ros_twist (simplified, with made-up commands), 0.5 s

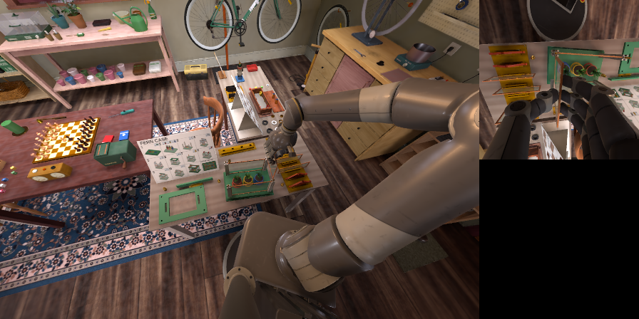R 455 132 297, -6 10 -99, -42 90 12, 0, tips 0 -12 175, 30 9 178, 0 9 177, -30 8 178. Base. Head 16 58. Camera 6 176 946, 50 14 -85, 28 -96 0

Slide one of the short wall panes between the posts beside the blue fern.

twist: {linear: {x: -0.008, y: -0.003, z: -0.018}, angular: {x: 0.01, y: -0.04, z: 0.00}}
gripper: {position: 0.000}
thumb: {thumb_x: 0.000, thumb_y: 0.000, thumb_z: 0.000}
index: {index_x: 0.000, index_y: 0.000, index_z: 0.000}
middle: {middle_x: 0.000, middle_y: 0.000, middle_z: 0.000}
ring: {ring_x: 0.000, ring_y: 0.000, ring_z: 0.000}
cmd_vel: {linear: {x: 0.000, y: 0.000}, angular: {z: 0.000}}
head: {pan: 0.00, tilt: 0.00}
